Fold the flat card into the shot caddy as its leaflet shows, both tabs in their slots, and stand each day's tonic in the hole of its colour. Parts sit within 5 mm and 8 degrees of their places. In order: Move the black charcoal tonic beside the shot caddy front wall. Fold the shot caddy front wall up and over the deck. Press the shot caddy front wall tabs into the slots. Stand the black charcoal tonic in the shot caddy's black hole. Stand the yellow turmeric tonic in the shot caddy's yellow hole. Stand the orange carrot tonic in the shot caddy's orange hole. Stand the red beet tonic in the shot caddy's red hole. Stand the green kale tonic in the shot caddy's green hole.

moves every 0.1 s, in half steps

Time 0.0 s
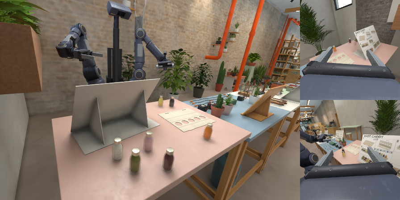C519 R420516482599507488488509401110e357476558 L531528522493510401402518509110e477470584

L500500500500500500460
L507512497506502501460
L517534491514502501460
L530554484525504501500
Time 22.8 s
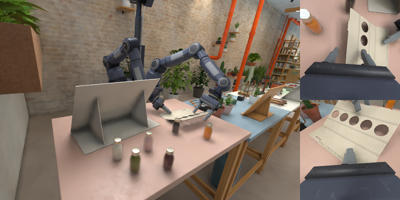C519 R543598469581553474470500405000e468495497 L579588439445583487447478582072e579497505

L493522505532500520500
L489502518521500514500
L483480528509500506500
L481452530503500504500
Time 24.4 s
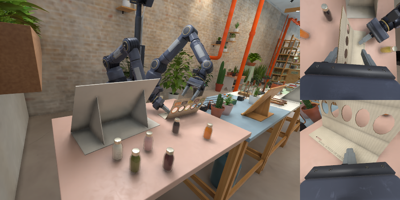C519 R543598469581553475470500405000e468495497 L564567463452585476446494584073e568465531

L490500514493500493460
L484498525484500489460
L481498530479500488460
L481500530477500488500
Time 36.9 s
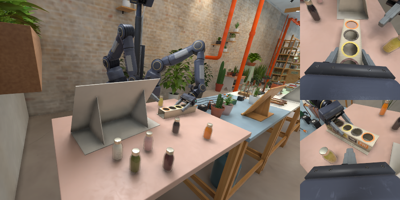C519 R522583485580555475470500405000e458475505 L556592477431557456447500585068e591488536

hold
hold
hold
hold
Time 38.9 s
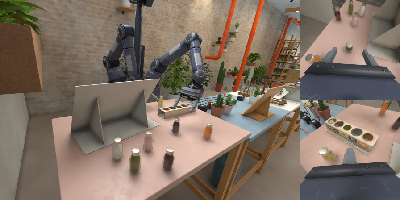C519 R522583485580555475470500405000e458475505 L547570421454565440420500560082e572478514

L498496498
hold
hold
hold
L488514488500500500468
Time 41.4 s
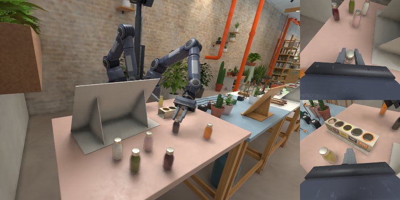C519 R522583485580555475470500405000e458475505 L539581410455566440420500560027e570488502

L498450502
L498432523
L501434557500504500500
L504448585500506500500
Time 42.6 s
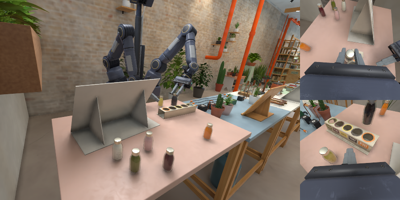C519 R522583485580555475470500405000e458475505 L542561460448566445428501569027e568461541

L502522553500504502500
L499528525
L500514510
hold
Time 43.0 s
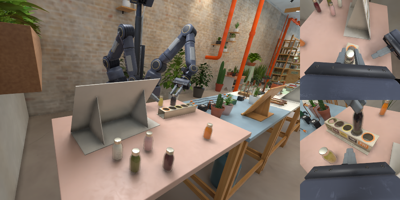C519 R522583485580555475470500405000e458475505 L543565467447565446429500570027e569462542

hold
hold
L498506500
L500514500
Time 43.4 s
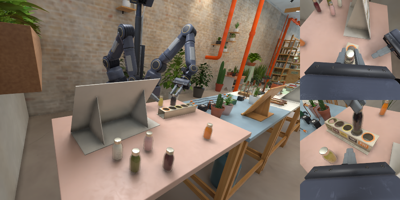C519 R522583485580555475470500405000e458475505 L543566467447565446429500570027e570462542

L500516502
L500512502
L498510502
L498506502
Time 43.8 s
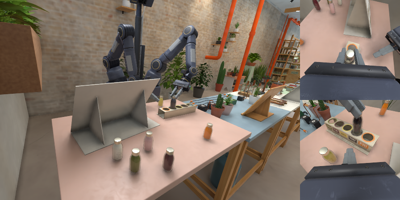C519 R522583485580555475470500405000e458475505 L543569467447565446429500570027e572464540

L498502502
hold
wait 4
L496498501
hold
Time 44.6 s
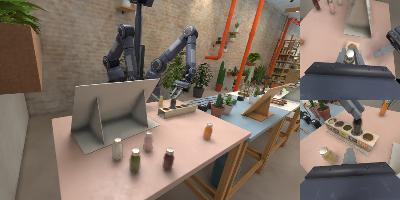C519 R522583485580555475470500405000e458475505 L543570467447565446429500570027e572465540

hold
hold
L498520502
L498542502
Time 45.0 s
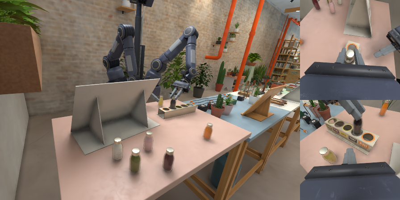C519 R522583485580555475470500405000e458475505 L543572467447565446429500570027e574466539

L500548502
L498540502
L499526504
hold
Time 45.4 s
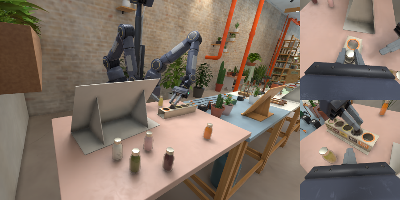C519 R522583485580555475470500405000e458475505 L543580467446565446429500570027e580473535

L498498502
hold
R498498502500500500540 L498500502500500498519
R498498502500500500540
R498498502500500500540
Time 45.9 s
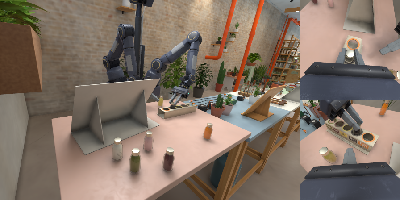C519 R522583486580555475470500405000e458475505 L543580467447565446429500570027e580473535

R498500500500500500540
R498498500500500500540
R498498502
hold
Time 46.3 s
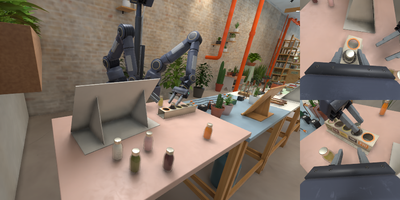C519 R522583485580555475470500405050e458475505 L543581467447566446429500570046e580473535

hold
R496494503 L498492502
R491472504 L503466506
R487448507 L511442506
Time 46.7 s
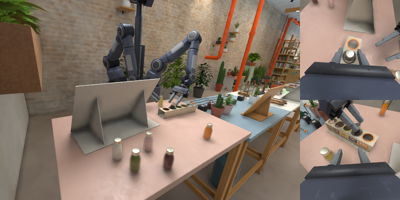C519 R522581486580555475470500405050e456473506 L543578467447566446429500570046e578471537

R485442517500494500500 L531440494
R488452525500486502500 L556454473
R494470523499476506500 L575478455500500502500
R497484525500468508500 L587496443498502502500
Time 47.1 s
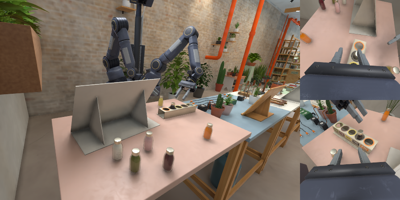C519 R520571490581556483480499402050e446465509 L555568462447566446429500570046e574466538

R497492527500464510500 L586506439
R495494529500464510500 L583506442
R495494529500466508500 L565502455
R495494529500466508500 L547502467
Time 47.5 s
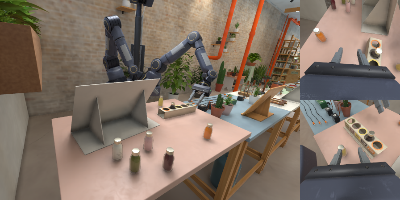C519 R519570495578562503506498400050e435466504 L572570450446565447430500571046e580475530

R495496529500466508500 L523500483
R495496529501466508500 L506498497498500500500
R495498525501474508500
R495500519499482506500
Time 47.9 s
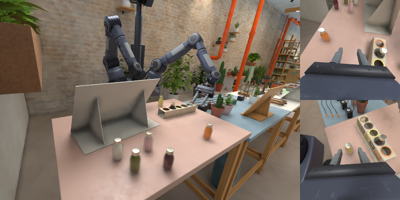C519 R519569500572567521528500404050e436465505 L575570448445564446430500571046e581477528

hold
hold
hold
R514514508 L498498502
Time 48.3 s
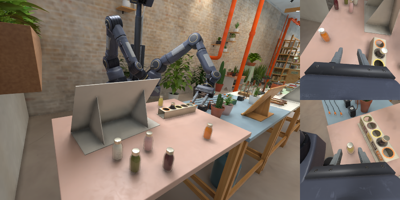C519 R518569501570568523532500405050e438465506 L575570448446564446430500571046e581477528

R529530513
R537538513
R537538515
R535536514500500500500
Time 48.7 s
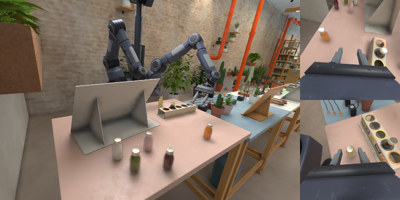C519 R526577504570568523532500405050e444471501 L576570448446564446430500571046e581477528

R527528511
R516516509
hold
hold
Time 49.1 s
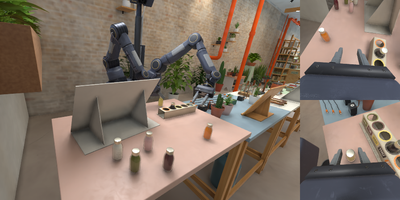C519 R530581506570568524532500405050e447475498 L575570448446564446430500571046e581477528

hold
R498498500500500500466
hold
R498498502
hold
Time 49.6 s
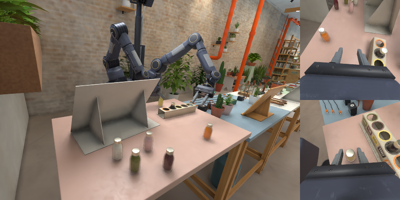C519 R530581505570568524532500405036e447475499 L575570448446564446430500571046e581477528

hold
hold
R498494502
R498470502
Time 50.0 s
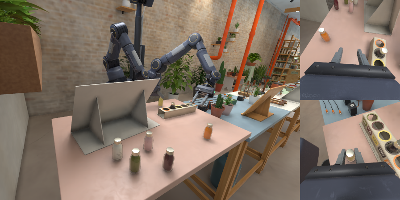C519 R530581505570568524532500405028e447475499 L575570448446564446430500571046e581477528

R502444498
R519434482500506500500
R540440462500514500500
R557452445500520498500
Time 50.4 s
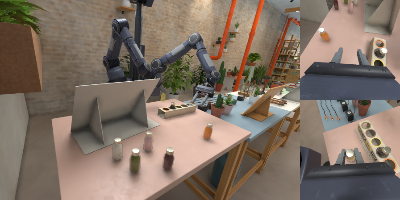C519 R533570502570568521529500404027e449467508 L575570448446564446430500571046e581477528

R563468437500522498500
R568474430500524498500
R568476430498526500500
R567480432498526500500
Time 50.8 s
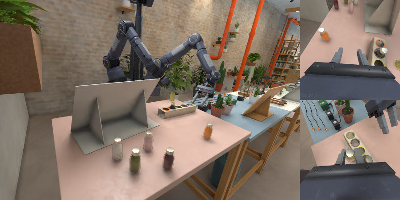C519 R549563486573568508510500401027e458469512 L575570448446564446430500571046e581477528

R558488440500524498500
R537508458500516498500
R518524478
R505520493
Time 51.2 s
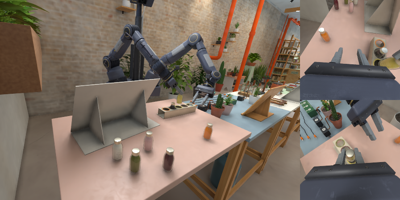C519 R559564477574568499499500400027e466474513 L575570448446564446430500571046e581477528

R500508500
hold
hold
R496504501
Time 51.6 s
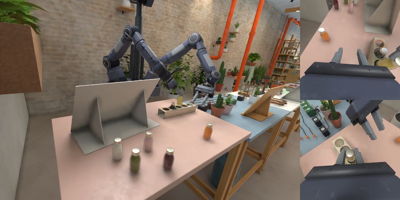C519 R559566477574568499499500400027e466475512 L575570448446564446430500571046e581477528

R494510499
R494512501
R496512503
R498510502
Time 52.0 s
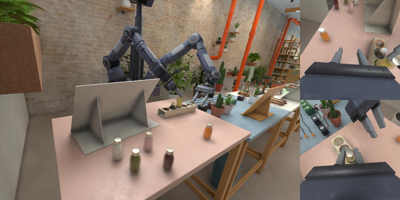C519 R559569476574568499499500400027e466477510 L575570448446564446430500571046e581477528

R498508500
hold
hold
hold
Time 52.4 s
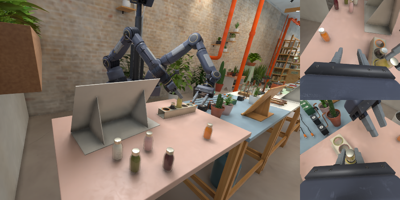C519 R559570476574568499499500400027e466478509 L575570448446564446430500571046e581477528

R498520502
R498542502
R496550503
R496540503e506530480
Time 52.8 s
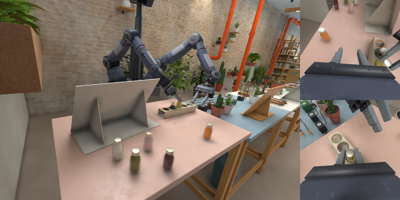C519 R559576476574568499499500400027e467483505 L575570448446564446430500571046e581477528

R496524503
hold
hold
hold
R498500502500500500519 L498498502500500500504
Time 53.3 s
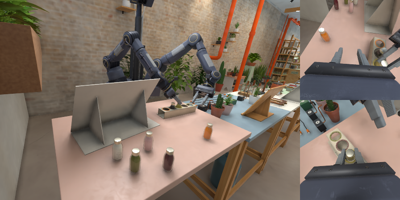C519 R559580476574567499499500400027e467485503 L575570448446564446430500571046e581477528

hold
hold
hold
hold
hold
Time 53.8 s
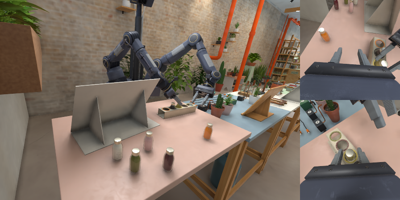C519 R559581476574567499499500400046e467485503 L576570448446564446430500571050e581477528

R494482503 L501498486500494500500
R488454502 L508498458500486500500
R470438502500502500500 L516496432500478500500e505518475
R445444498500506500500 L521496415500472500500e502522467
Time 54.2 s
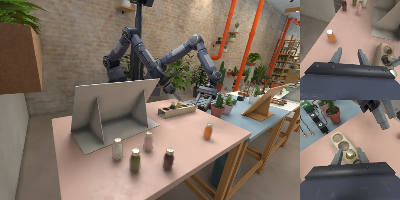C519 R554571476574567498498500400046e465479507 L579570437452564440422500562050e581479525

R422458494500508500500 L524496402500468500500
R405484491500510498500 L522496402500468500500
R397498491500512498500 L521496415498470498500
R393502492500512500500e405486471 L517496438498478498500
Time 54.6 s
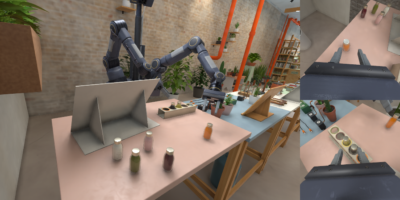C519 R534568474574567492489500401046e446471503 L584570417466564431410500544050e579484516

R395502493500512500500e407488481 L512496465500486500500
R395502493500512498500e415490490 L504498487
R393504494500512498500e427486504
R391504494500512498500e437482512 L498496502498498498500
